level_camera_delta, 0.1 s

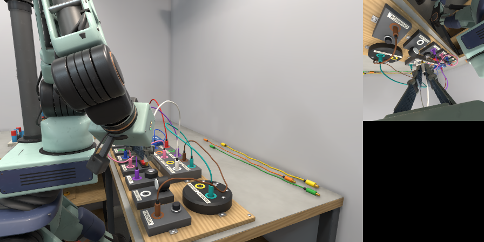R -87 165 493, 9 61 79, -99 -1 12, 11. Base. Camera 309, 0 17 99, 100 -1 0

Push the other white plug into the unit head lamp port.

R493549509499497499489 B500500500
